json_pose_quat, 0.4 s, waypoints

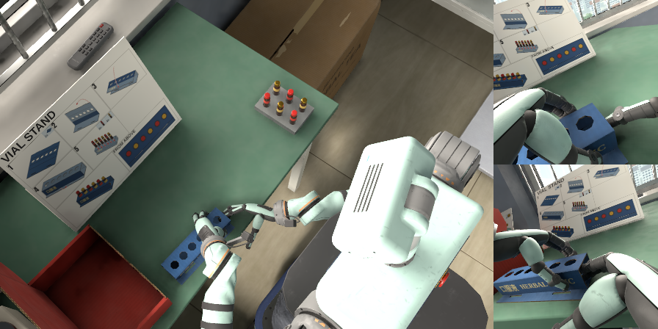R 361 66 17, 11 92 -38, 99 -11 2, 81, tips 13 -11 103, 18 89 104, 4 90 105. L 414 86 25, 6 -43 -90, -100 2 -8, 49, tips 14 -8 105, 18 -70 106, 4 -70 105. Base. Camera 121 333 1367, 23 -30 -93, -77 -63 1
{"right": {"position": [0.361, 0.066, 0.017], "rotation": [0.367, -0.613, -0.559, -0.422], "gripper": 0.081, "thumb": [0.013, -0.011, 0.103], "index": [0.018, 0.089, 0.104], "middle": [0.004, 0.090, 0.105]}, "left": {"position": [0.414, 0.086, 0.025], "rotation": [0.129, 0.676, -0.703, 0.182], "gripper": 0.049, "thumb": [0.014, -0.008, 0.105], "index": [0.018, -0.070, 0.106], "middle": [0.004, -0.070, 0.105]}, "base": [0.000, 0.000, 0.000]}

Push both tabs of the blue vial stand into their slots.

{"right": {"position": [0.359, 0.069, 0.009], "rotation": [0.378, -0.618, -0.556, -0.408], "gripper": 0.073, "thumb": [0.013, -0.010, 0.103], "middle": [-0.005, 0.080, 0.107]}, "left": {"position": [0.415, 0.086, 0.024], "rotation": [0.130, 0.676, -0.702, 0.181], "gripper": 0.050, "thumb": [0.014, -0.007, 0.105], "index": [0.018, -0.071, 0.106], "middle": [0.003, -0.071, 0.105]}}
